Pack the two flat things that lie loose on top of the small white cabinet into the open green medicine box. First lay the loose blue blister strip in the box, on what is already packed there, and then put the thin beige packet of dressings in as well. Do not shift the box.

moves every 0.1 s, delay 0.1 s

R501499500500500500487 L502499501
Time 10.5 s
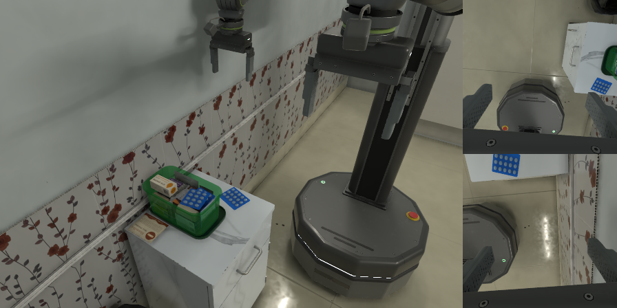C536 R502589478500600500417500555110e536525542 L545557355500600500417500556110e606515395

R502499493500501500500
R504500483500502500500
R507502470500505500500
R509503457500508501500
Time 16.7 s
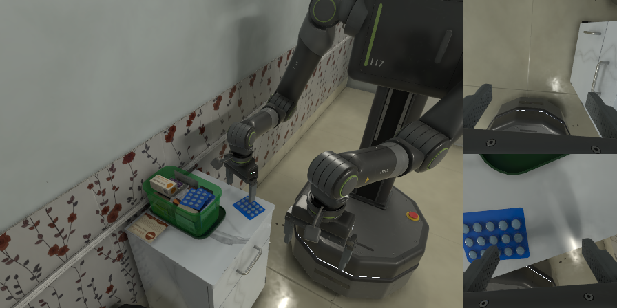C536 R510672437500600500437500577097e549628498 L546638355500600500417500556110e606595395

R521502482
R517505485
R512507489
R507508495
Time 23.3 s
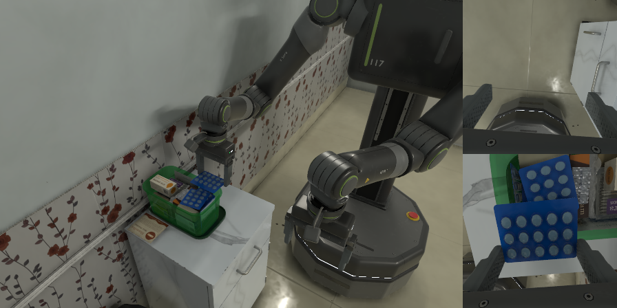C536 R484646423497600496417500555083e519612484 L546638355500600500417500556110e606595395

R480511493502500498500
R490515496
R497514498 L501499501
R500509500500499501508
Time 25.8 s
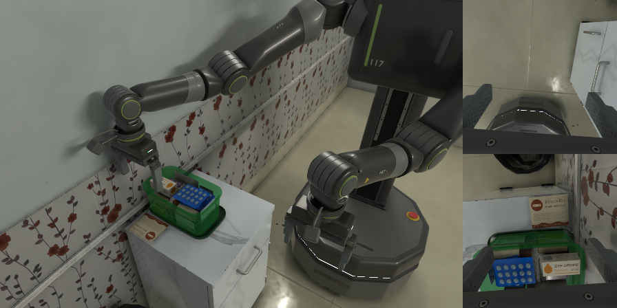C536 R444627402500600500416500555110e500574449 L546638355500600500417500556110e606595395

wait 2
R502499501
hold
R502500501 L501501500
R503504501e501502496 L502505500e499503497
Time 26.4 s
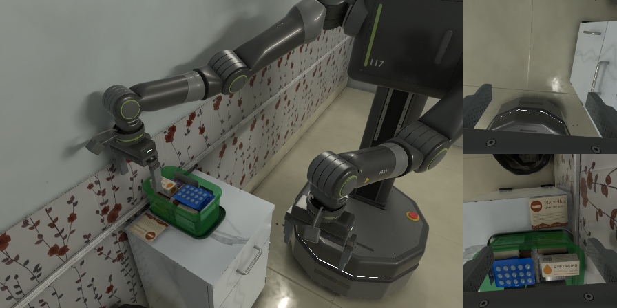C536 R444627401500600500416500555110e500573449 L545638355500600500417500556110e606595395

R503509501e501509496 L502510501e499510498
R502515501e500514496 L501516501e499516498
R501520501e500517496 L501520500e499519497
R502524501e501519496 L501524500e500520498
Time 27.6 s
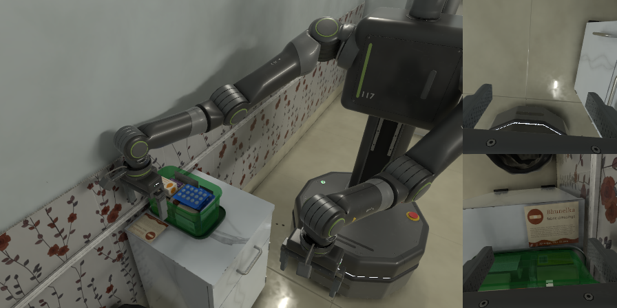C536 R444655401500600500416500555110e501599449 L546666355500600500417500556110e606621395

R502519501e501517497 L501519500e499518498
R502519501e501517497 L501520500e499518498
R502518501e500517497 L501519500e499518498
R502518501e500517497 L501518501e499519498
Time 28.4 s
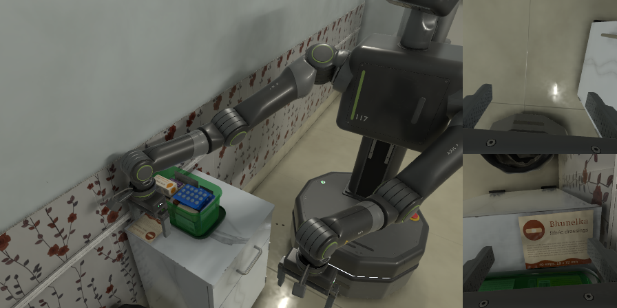C536 R444671401500600500416500555110e500617449 L546682355500600500417500556110e606639395

hold
R502499501
hold
hold
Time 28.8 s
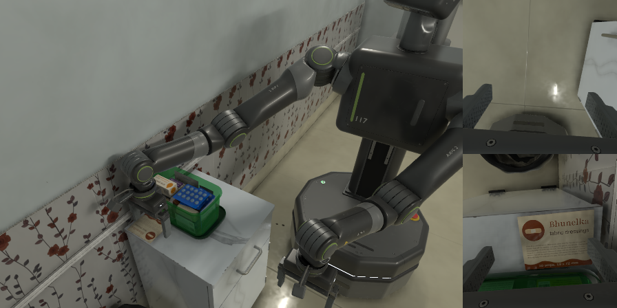C536 R444671402500600500416500555110e500617449 L545682355500600500417500556110e606639395

R502506502500499500500
R502512502500498500500
R502512502
R503508500
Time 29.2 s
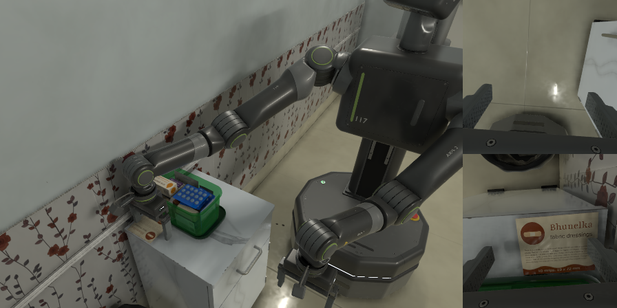C536 R444675402500600500415500553110e501617449 L545682355500600500417500556110e606639395

R507503498
R512500495
R513501494
R511499495500500500500
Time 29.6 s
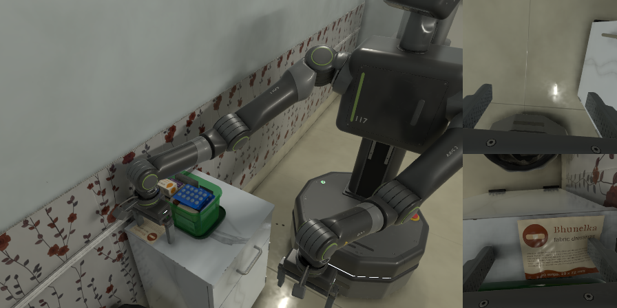C536 R447676400500600500415500553110e502620449 L546682355500600500417500556110e606639395

R507496498
R502493501
R492493507
R486496511
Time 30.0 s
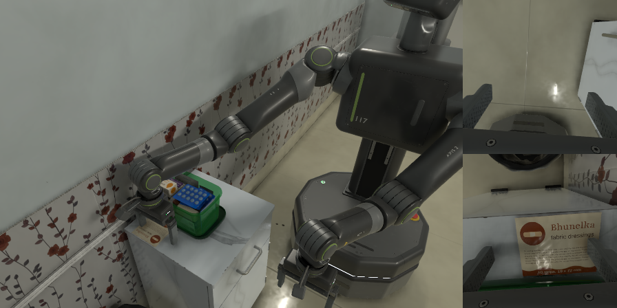C536 R448675399500600500415500553110e503622449 L546682355500600500417500555110e606639395

R490502509
R497506503
R502504500
hold
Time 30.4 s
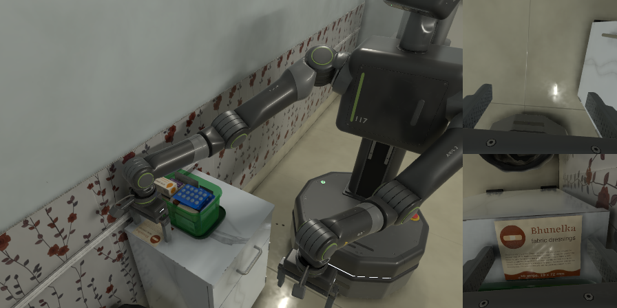C536 R444676402500600500415500553110e501617448 L546682355500600500417500556110e606639395

R502499502
R502499502500500500460
R502499502500500500460
R502499501500500500460
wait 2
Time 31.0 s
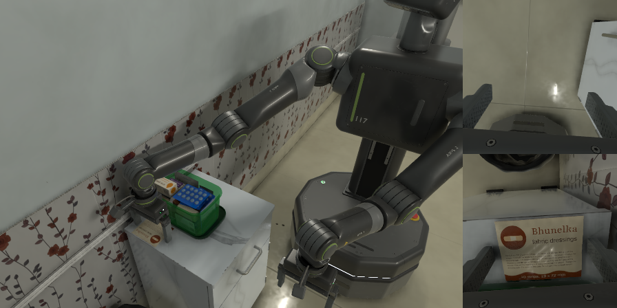C536 R444676402500600500415500553106e501617448 L546682355500600500417500556110e606639395

R502499501500500501460
R502499502500500501490
R502499502500500500490
R501499502500500500490
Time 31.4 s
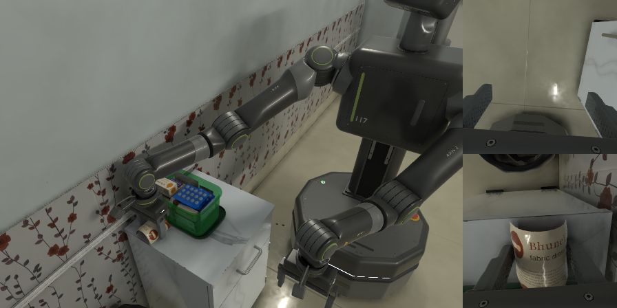C536 R444676402499600500415500553059e501618448 L546682355500600500417500556110e606639395

R501499502500500500490
R502499500500500500490
R502499500500500500490
R503499501500500500490
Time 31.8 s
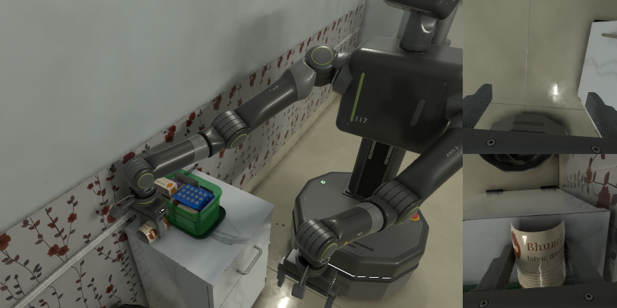C536 R444676402500600500415500553049e501617448 L545682355500600500417500556110e606639395

hold
R502499501500500501490
R502499501500500500490
R501499502500500500497
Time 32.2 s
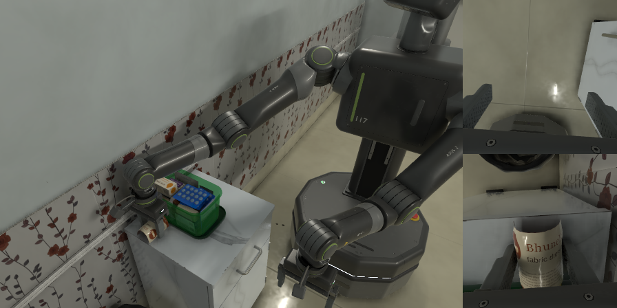C536 R444676402500600500415500553045e501618448 L546682355500600500417500555110e606639395

R501499502500500501503
R501497501
R501490500
R500482498500500500500
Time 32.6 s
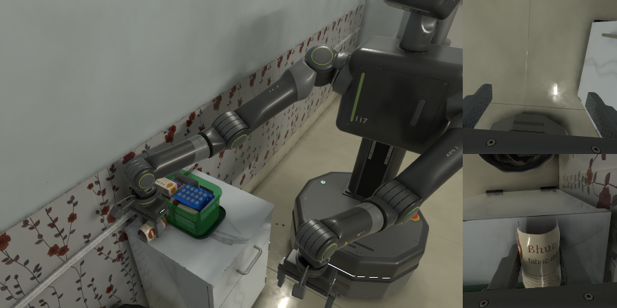C536 R444676402500600500415500553042e501617448 L545682355500600500417500556110e606639395

R499479496
R498481494
R500487496
R502494500
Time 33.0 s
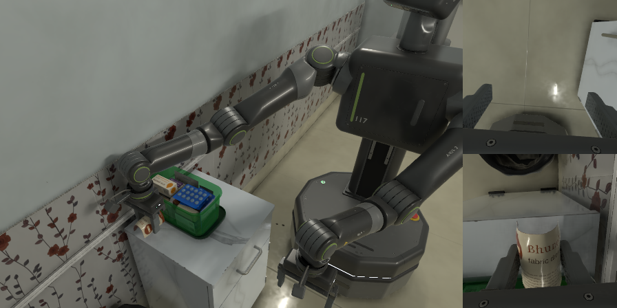C536 R442669400500600500415500553044e500612446 L545682355500600500417500556110e606639395

hold
hold
hold
hold
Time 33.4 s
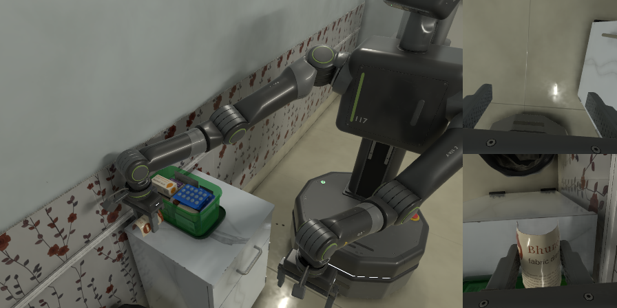C536 R442668400500600500415500553044e500611445 L546682355500600500417500555110e606639395

R503498501
R503497502
hold
hold
hold
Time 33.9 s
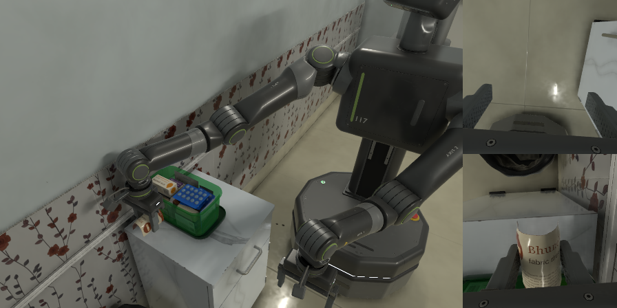C536 R443668400500600500415500553044e500612446 L546682355500600500417500555110e606639395

R502497501 L501497501
R502491501e501488496 L501492501e500491498
R503483501e501480497 L501484500e500482498
R503475501e501476497 L501477500e500477498
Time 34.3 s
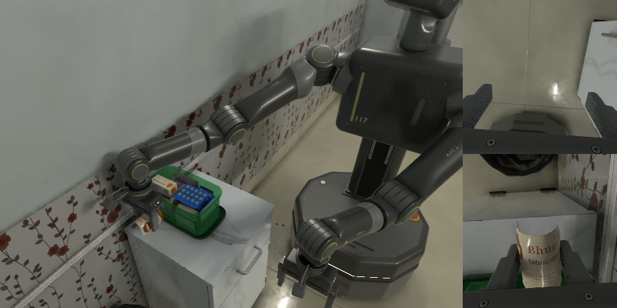C536 R442666400500600500415500553044e500610446 L545680355500600500417500556110e606638395

R503472502e500476498 L502473500e499477497
R502474502e500476498 L501474500e499477498
R502479502e501476497 L501479501e499478498
R502480501e501476496 L501481501e500478498
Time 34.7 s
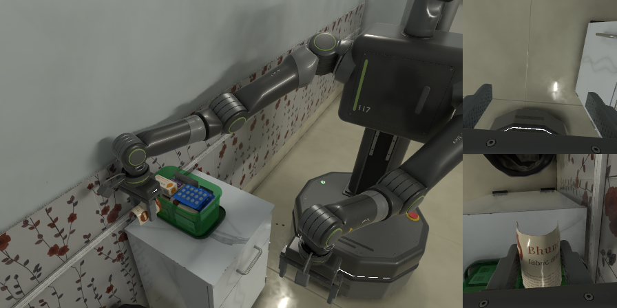C536 R443654400500600500415500553044e500599446 L546668355500600500417500556110e606626395

R503479501e501476496 L501480501e500478498
R503478501e501476497 L501479500e500477498
R503481502e501476496 L502482500e500478498
R502488502e501480496 L502489500e500483498
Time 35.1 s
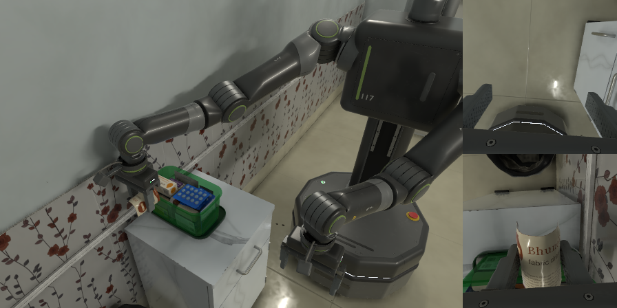C536 R443645400500600500415500553044e500590446 L545660355500600500417500556110e606617395

R502496501
hold
hold
hold
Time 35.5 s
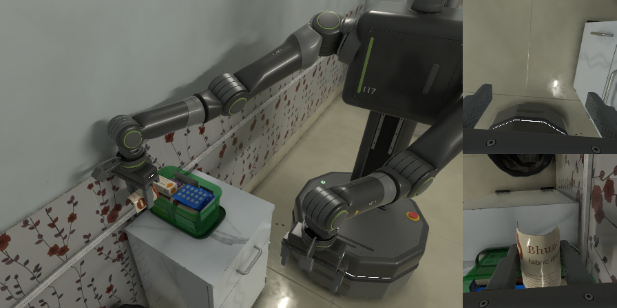C536 R442644400500600500415500553044e500588446 L546658355500600500417500555110e606615395

R503497502
L501498501
hold
hold
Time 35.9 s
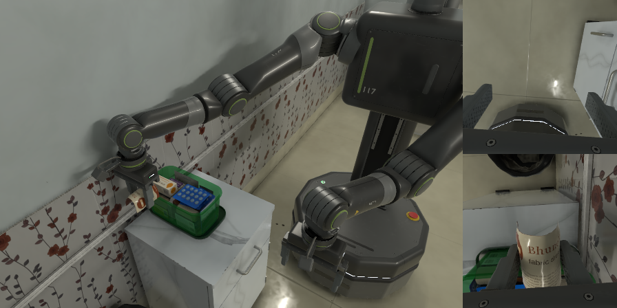C536 R443644400500600500415500553044e500588446 L546658355500600500417500556110e606615395

R509496505
R518494509499501501500
R526497513498501502500
R532500516497501502500
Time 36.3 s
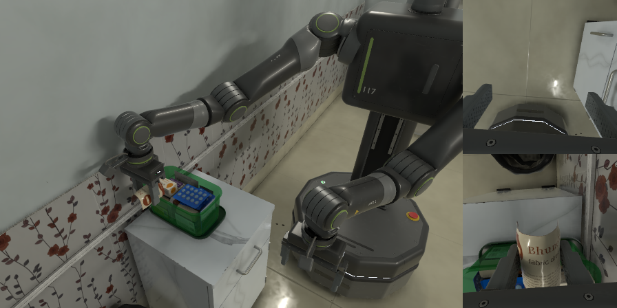C536 R447643402498600499416499554044e500596451 L546658355500600500417500556110e606615395

R537502518497501501500
R539502519497501501500
R538502519497501501500
R534503517
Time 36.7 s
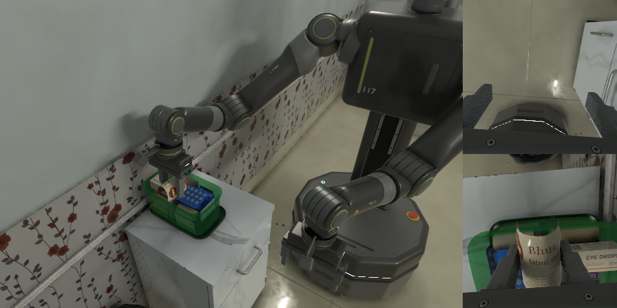C536 R463644410495600494417499555044e504613467 L546658355500600500417500556110e606615395

R526506512
R517511508501500498500
R510513505503500497500
R505510503503500498500
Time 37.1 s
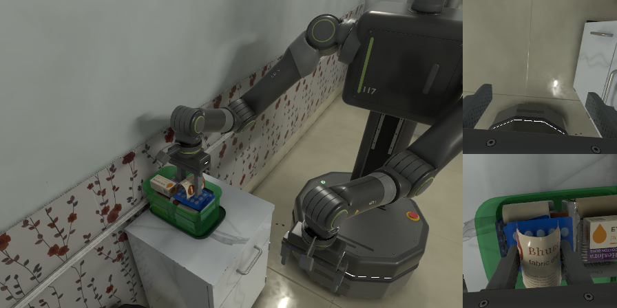C536 R473649415497600495417500555044e509622475 L546658355500600500417500556110e606615395

R502505501502500499540
R502501501501500499540
R501499500500500500540
R501499500500500501540
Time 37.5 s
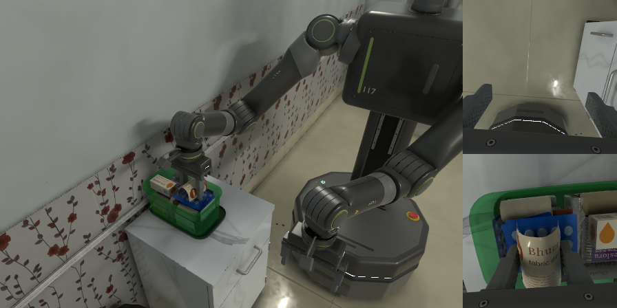C536 R474650415498600497417500555044e510622475 L546658355500600500417500556110e606615395

R501499500500500500540
R501498500500500500540
R500498500500500500527
hold
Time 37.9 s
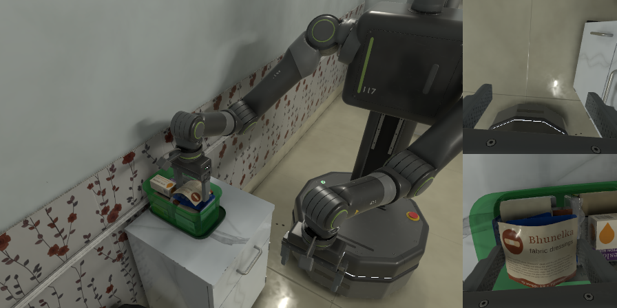C536 R474650415498600497417500555084e510622475 L546658355500600500417500556110e606615395

hold
hold
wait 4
R500499500
hold
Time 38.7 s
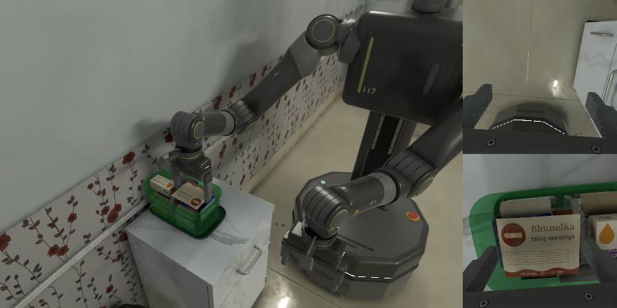C536 R473650415498600497417500555100e510622474 L546658355500600500417500556110e606615395

hold
hold
R501497500 L501497500
R501491500e500493499 L501492500e499491498
R501483501e500485499 L501484501e499483498
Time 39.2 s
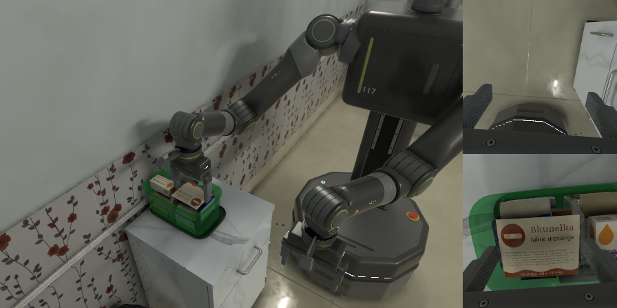C536 R473650415498600498417500555100e510622474 L546658355500600500417500556110e606615395

R501477501e500479499 L501477501e499478498
R501475500e499478498 L501474501e499477498
R501477500e500479498 L501477500e499478498
R501479500e500480498 L501480500e500479498
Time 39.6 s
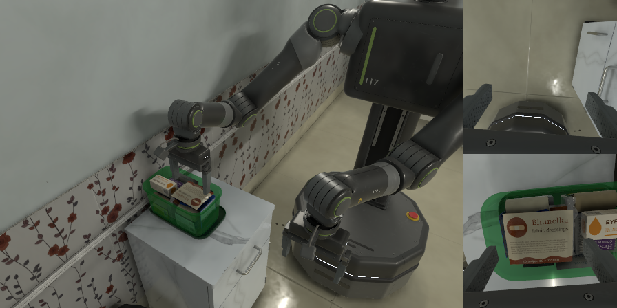C536 R473640415498600497417500555100e509612474 L545647355500600500417500556110e606605395

R501481501e501481499 L502481500e500479498
R501480501e501480499 L502480501e500479498
R501480501e501480499 L502480501e500478498
R501481500e501481498 L501482501e500478498
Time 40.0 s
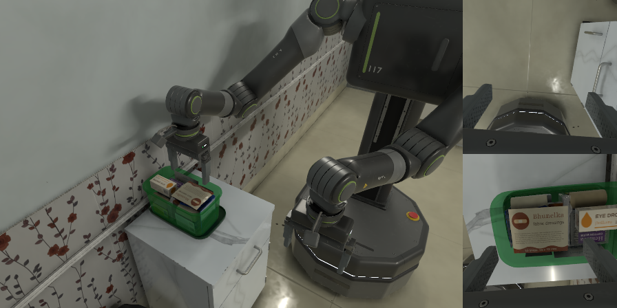C536 R473631415498600497417500555100e509603474 L546639355500600500417500555110e606596395

R502486500e503483498 L501487500e500480498
L501493500
R501498500
hold
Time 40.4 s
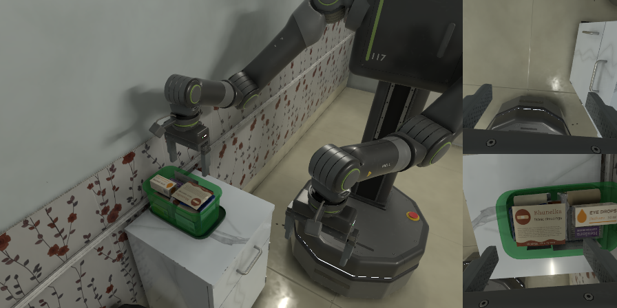C536 R473627415498600498417500555100e510599474 L546634355500600500417500556110e606592395

hold
hold
hold
hold
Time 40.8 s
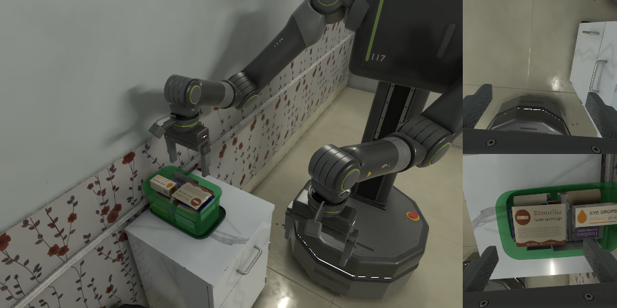C536 R473627415498600498417500555100e510599474 L546634355500600500417500555110e606592395

hold
hold
hold
hold
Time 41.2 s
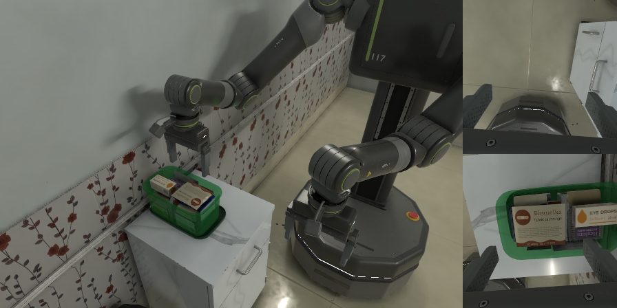C536 R473627415498600498417500555100e510599474 L545634355500600500417500555110e606592395

hold
hold
hold
hold
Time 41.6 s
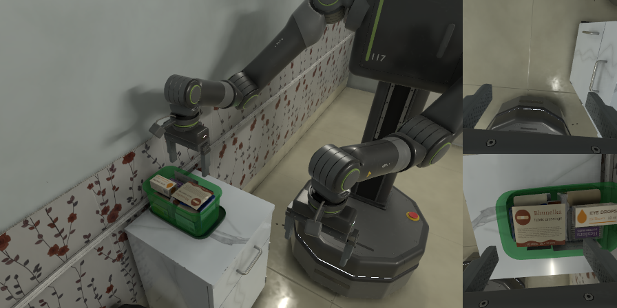C536 R473627415498600497417500555100e510599474 L546634355500600500417500556110e606592395

done
